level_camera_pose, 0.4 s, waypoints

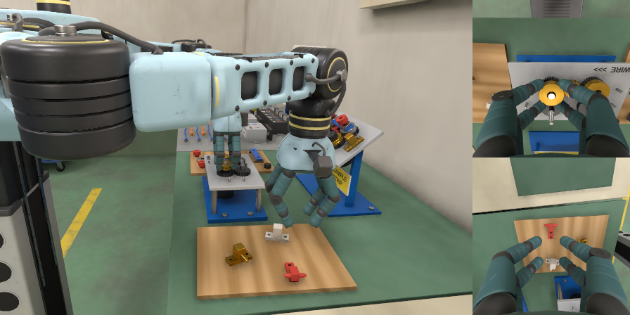R 109 257 454, 0 100 0, -100 0 -7, 26, tips 19 -21 131, 19 21 131, -19 21 131, -19 -21 131. L -16 277 725, 0 100 0, -15 0 99, 19, tips 19 18 130, 19 -18 130, -19 -15 129, -19 15 129. Base. Camera 392, 1 34 94, 100 -3 0
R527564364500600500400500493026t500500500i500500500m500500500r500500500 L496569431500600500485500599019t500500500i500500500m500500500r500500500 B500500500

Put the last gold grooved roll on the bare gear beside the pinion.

R527564364500600500400500493025t500499500 L496571431500600500485500599005t500490496i500516493m500513495r500487494
